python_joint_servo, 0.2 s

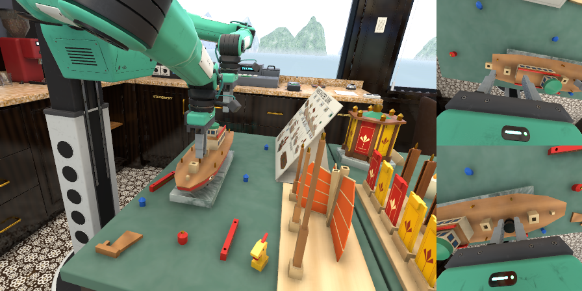R joints 84 36 -113 128 69 -72 95, 388 -120 923, 0 0 -100, 3 -100 0, 22. L joints 83 43 -98 132 -103 84 -89, 402 142 999, 1 0 -100, 2 -100 0, 59. Torso joints 734. Base. Camera 586 -742 1200, -22 91 -36, 97 25 4
right.servo_j([1.469, 0.631, -1.976, 2.231, 1.205, -1.264, 1.650])
right.gripper.move(0.022)
left.servo_j([1.447, 0.752, -1.712, 2.297, -1.803, 1.465, -1.553])
left.gripper.move(0.059)
torso.move(0.734)
base.move(0.000, 0.000, 0.000)

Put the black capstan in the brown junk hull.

right.servo_j([1.454, 0.628, -1.983, 2.222, 1.187, -1.257, 1.651])
right.gripper.move(0.000)
